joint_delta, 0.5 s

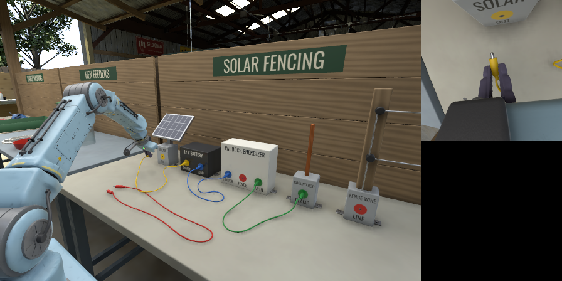R joints -38 51 -10 70 -6 39 15, 675 377 84, 42 16 -90, 12 -99 -13, 11. Torso joints 499. Base. Camera 12 -487 427, 79 55 -25, 57 -82 0

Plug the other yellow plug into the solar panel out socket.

R500570466406503537551489 B500500500
